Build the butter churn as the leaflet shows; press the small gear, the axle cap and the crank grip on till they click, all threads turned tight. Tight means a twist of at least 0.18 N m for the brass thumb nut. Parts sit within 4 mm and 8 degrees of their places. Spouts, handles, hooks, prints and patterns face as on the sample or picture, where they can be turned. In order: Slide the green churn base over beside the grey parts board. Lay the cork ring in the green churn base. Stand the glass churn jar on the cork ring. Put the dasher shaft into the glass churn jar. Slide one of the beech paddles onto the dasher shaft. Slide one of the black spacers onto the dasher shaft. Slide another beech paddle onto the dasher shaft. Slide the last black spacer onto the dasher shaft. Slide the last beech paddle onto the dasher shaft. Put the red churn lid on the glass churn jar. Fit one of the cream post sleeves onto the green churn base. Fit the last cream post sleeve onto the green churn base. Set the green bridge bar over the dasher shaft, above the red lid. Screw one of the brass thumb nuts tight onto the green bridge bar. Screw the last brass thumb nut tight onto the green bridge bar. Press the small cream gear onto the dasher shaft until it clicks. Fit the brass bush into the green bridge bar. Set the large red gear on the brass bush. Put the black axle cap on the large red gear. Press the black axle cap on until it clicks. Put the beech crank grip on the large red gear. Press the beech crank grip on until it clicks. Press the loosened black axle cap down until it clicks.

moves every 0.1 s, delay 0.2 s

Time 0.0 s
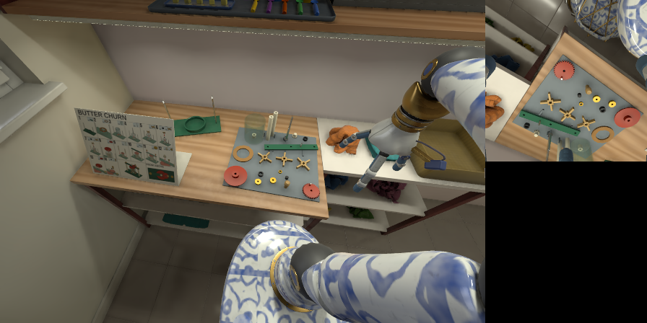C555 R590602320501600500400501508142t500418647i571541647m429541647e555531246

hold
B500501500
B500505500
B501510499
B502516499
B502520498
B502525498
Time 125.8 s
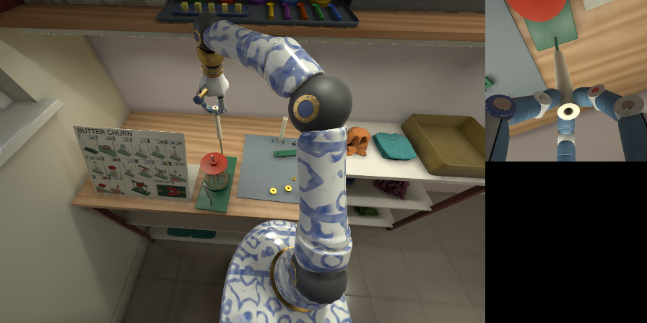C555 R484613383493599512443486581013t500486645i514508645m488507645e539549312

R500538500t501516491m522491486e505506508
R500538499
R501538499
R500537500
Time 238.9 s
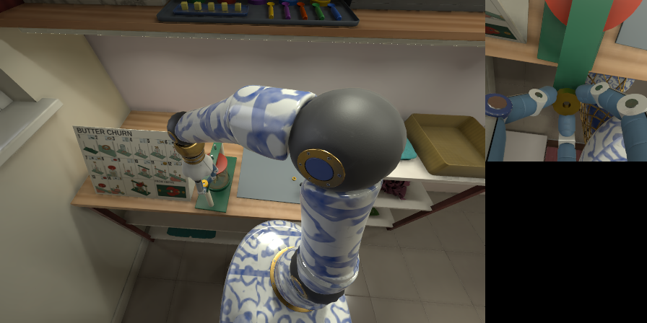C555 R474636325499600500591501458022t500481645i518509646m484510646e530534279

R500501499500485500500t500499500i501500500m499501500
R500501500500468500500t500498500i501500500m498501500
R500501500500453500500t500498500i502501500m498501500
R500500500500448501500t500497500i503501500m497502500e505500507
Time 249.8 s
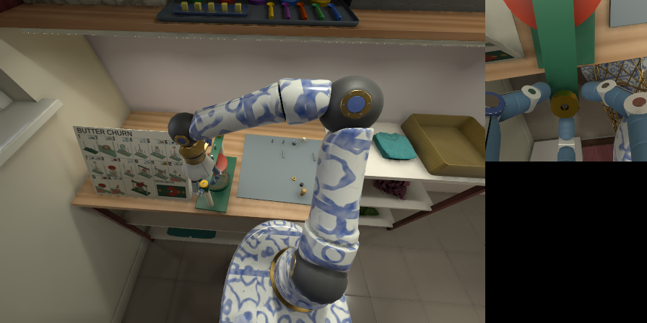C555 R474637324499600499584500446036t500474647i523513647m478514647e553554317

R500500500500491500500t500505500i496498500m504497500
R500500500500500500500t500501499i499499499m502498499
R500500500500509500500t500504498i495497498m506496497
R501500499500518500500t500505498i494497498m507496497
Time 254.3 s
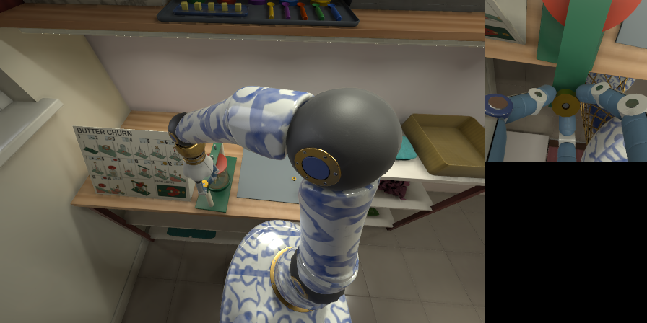C555 R474637325499600499593501463026t500479647i519510647m483511647e530534280

R500499500500453501500t500498499i502501499m497502499
R500500500500447501500t500497500i503501500m497502500
R501500500501447500500i502501500m496502500e505501506
R501500500501446500500t500498500
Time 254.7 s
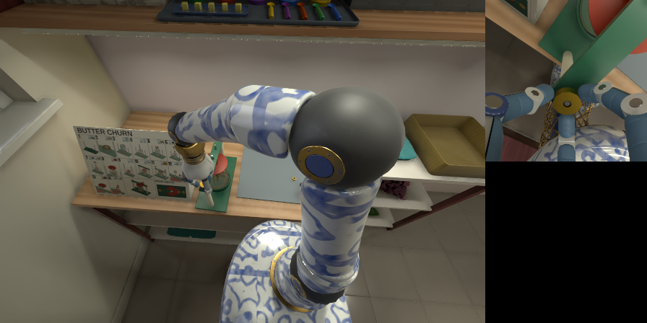C555 R474637324499600499598501522031t500476646i521512646m481512646e531534280

R501500501500446501500i501501500
R500500500500446501500t500499500
R500500500500446500500
R500500500500446500500
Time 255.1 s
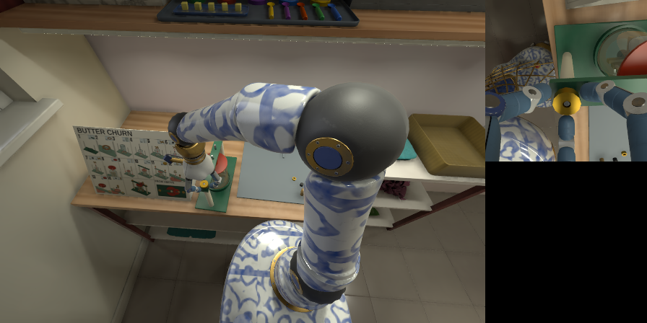C555 R474637324499600500550501587035t500474646i522512646m478513646e533534282

R500500500500446500500
R500500500500447500500
R500500500500447501500
R500500500500446501500
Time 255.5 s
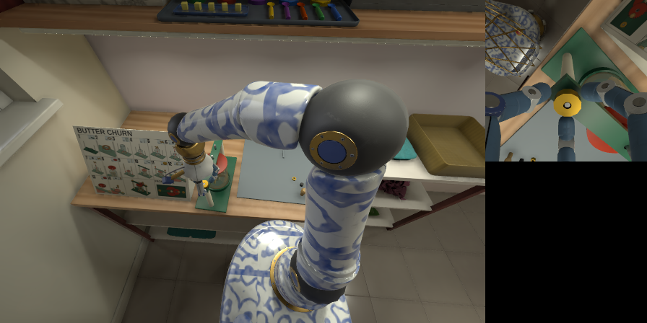C555 R474637325499600500469500595035t500474646i522513646m478513646e534535285

R501500500500446500500e506502509
R500500501500446500500
R500499501500446500500
R500499499500446500500
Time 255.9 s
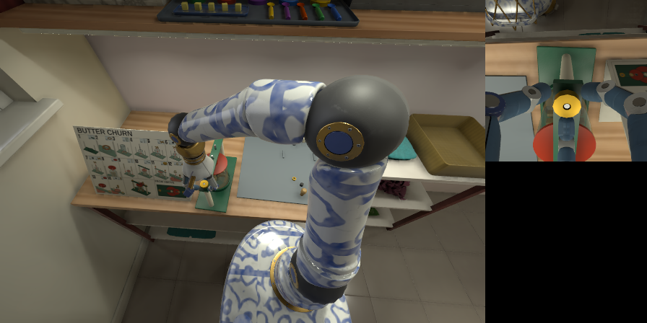C555 R474637325499600499405499532035t500474646i522513646m478513646e537536288

R500500500500447500500
R500500500500447501500e509505513
R501500500500446501500
R501500500500446500500
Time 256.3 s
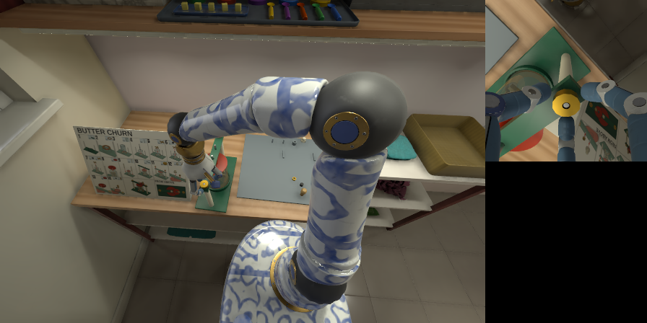C555 R474637325499600499413498452035t500474646i522513646m478513646e540537292

R500500500500447500500
R500500500500447500500
R501500500500446500500
R500500500500446501500e513513523
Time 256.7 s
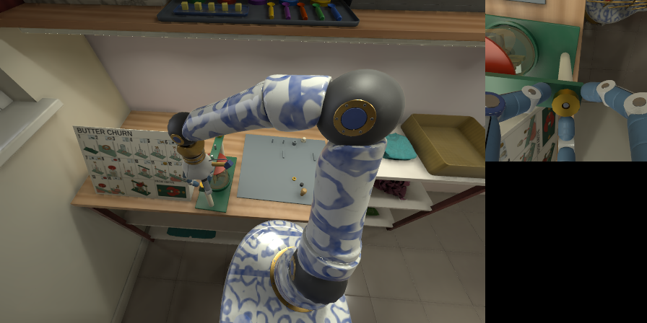C555 R474637324499600499477499403035t500474646i522513646m478513646e544540299

R500500500500446501500
R500500500500446500500
R500500500501447500500
R500500500500447501500
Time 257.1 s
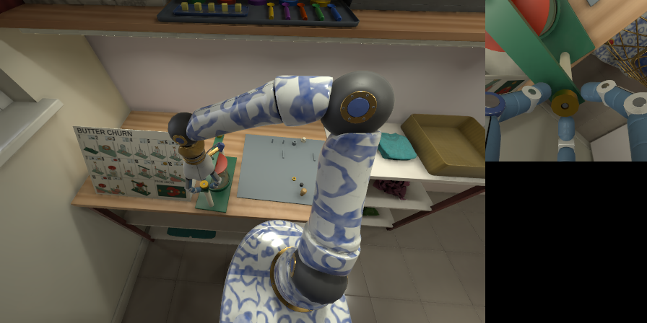C555 R474637325499600499548500412036t500474646i522513646m478513646e550547309

R501500500500449500500t500502500i498499500m501499500
R500500501500463500500t500504500i496498500m503498500
R499500500500478500500t500504500
Rt500504500i496498500m503498500
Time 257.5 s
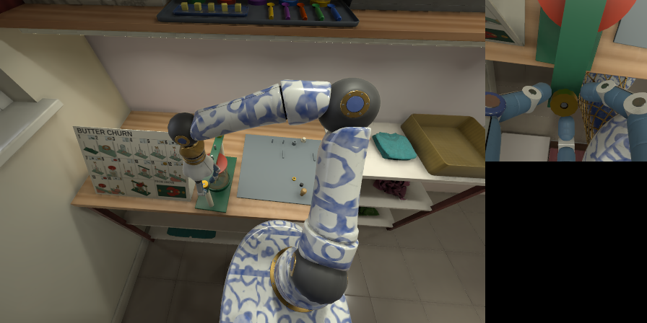C555 R474637325499600499594501465032t500476646i521512646m479513646e554554318

R500500500500500500500t500504500i496498500m503498500
R500500500500508500500t500501500m503498500
R501500500500517500500t500501500i499500500m500499500
R501500499500532500500t500504498i495497498m504497498
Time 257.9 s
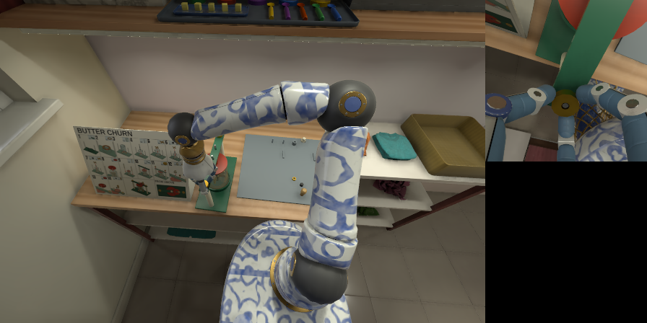C555 R474637325499600499594501465025t500479647i517510647m482511646e553554318

R500500499500545500500t500506498i493497497m506496497
R500500499500551500500t500505498i495497497m505496498
R500500500500551500500t500505498i494497497m505496498
R500499500500551500500t500506497i493497496m505495497
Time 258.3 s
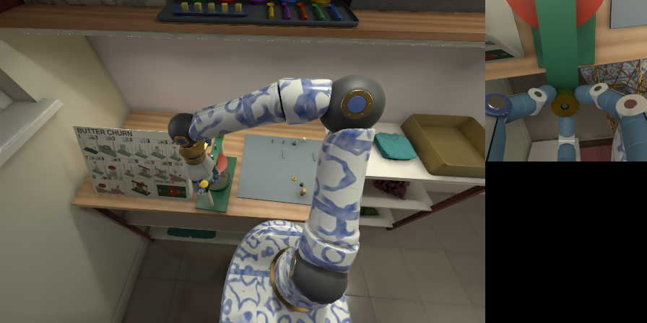C555 R474637324499600500558500419023t500480646i517509646m483511646e551547310

R500499500500551500500t500507497i492496496m507494496
R500499500500551500500t500508497i490495496m507493496
R500499500499551500500t500507497i491495496
R500499500499551500500
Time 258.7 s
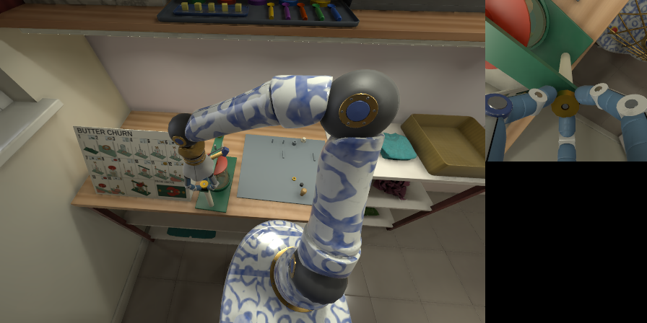C555 R474637324499600500484500401022t500481646i516509646m483511646e545541301

R500499500500551499500
R500499500500551499500
R500499500500551500500
R501499500500551500500
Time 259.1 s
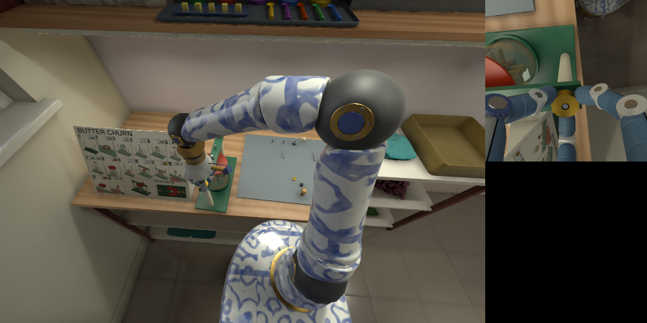C555 R474637324499600499413499451022t500481646i516509646m483511646e540537293

R501499501500552500500
R501499501500552500500
R501499500500551499500
R501499500499551499500
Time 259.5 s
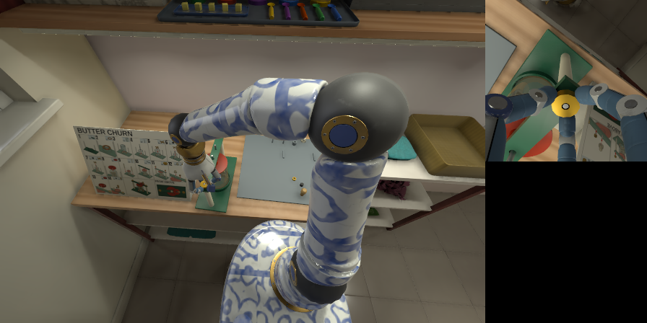C555 R474637325499600500404499527022t500481646i516509646m484511646e537536288

R501499500499551500500i490495495m506492496
R501499500500551500500
R501498500500551499500
R501498500500551499500
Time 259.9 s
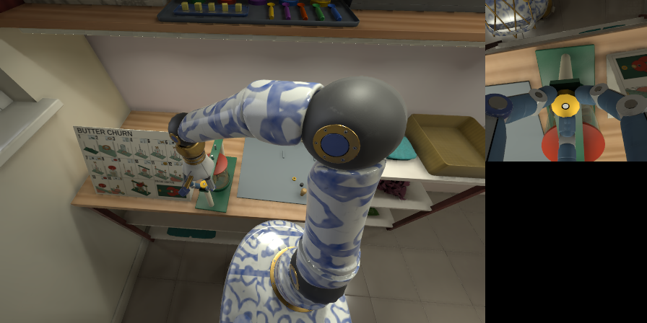C555 R474637325498600499443500582022t500481646i516510646m484511646e535535285

R501499499500551500500
R502499499500551500500
R502498499499551499500
R501498499499551499500
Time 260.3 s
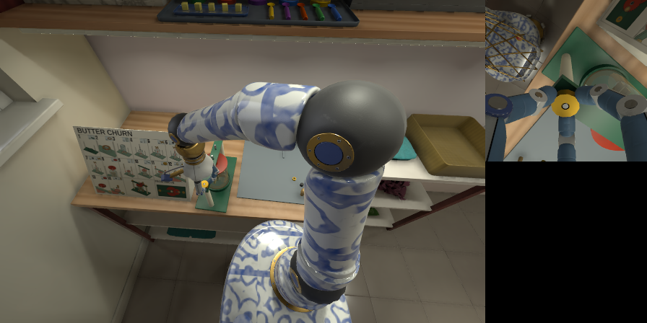C555 R474637325498600500519501598022t500481646i516510646m483510646e533534283

R501499499500551500500
R501498498500551500500
R501498498499551499500
R500498498499551499500
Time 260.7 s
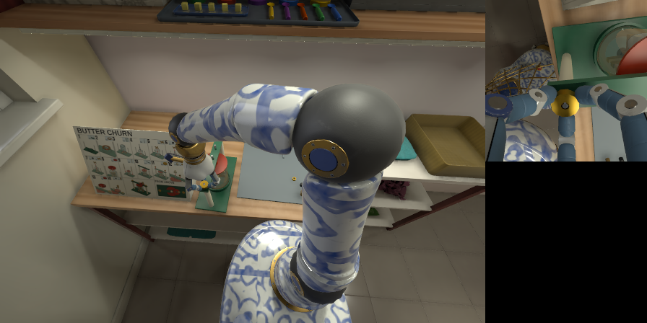C555 R474637325498600500583502556022t500481646i516510646m483510646e532534281

R500498498500551499500
R500498498500551499500
R500498498500547500500
R500498499500529500500
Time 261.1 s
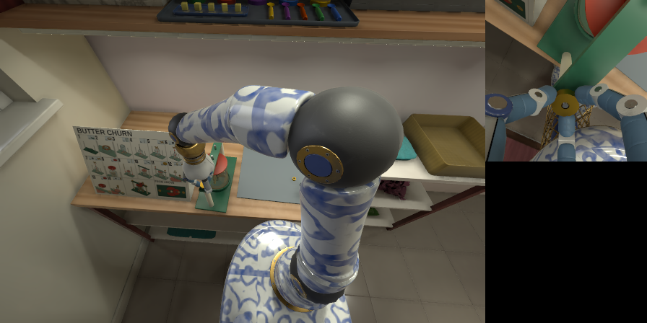C555 R474637325499600499598501480022t500481646i516509646m483510646e530534280

R500498499500510500500m506491496
hold
hold
Rt500504499i495497498m503496498
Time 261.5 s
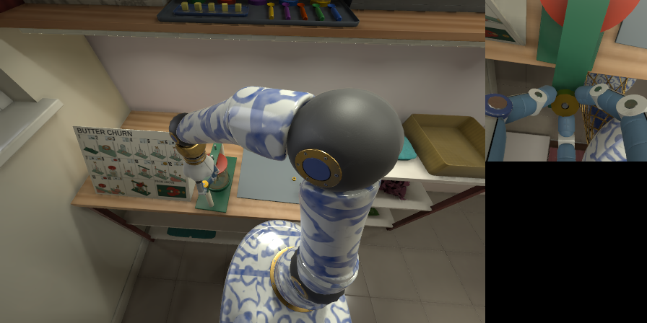C555 R475637325499600500589501455022t500480646i516509646m483510646e530534279

R499498498499497500500t500501500i501500500m500501500
R499499499499492500500t500499500m499501500
R500500499500485500500t500499500i501501500
R500500499501469500500t500498500i501501500m498501500
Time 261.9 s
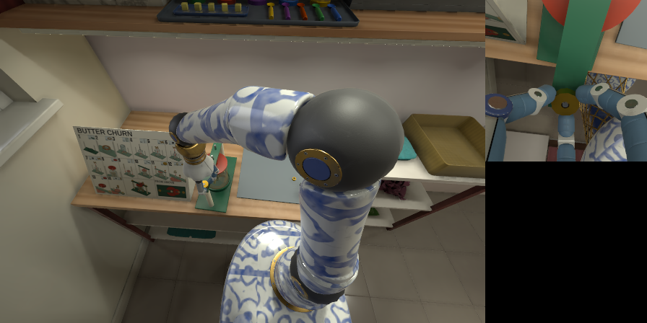C555 R474637325499600499592501460025t500479647i518511647m482511646e530534280

R500500500501453500500t500497499i502501499m497502500
R500500500500447500500t500496499i502501499m498501500e505502507
R500500500500447500500t500497500i503501500m498501500
R501500500500446501500m498501500
